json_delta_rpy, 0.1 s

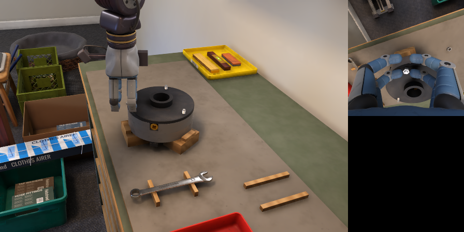R 735 214 104, 0 0 -100, 28 96 0, 14, tips 19 -15 131, 18 15 131, -18 15 131, -18 -15 131. Base. Camera 617 -377 483, 31 77 -56, 94 -35 4

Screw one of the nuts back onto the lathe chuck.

{"arm": {"position": {"x": 0.8, "y": -3.4, "z": -0.1}, "rotation": {"roll": 0.1, "pitch": 0.0, "yaw": 11.9}}}
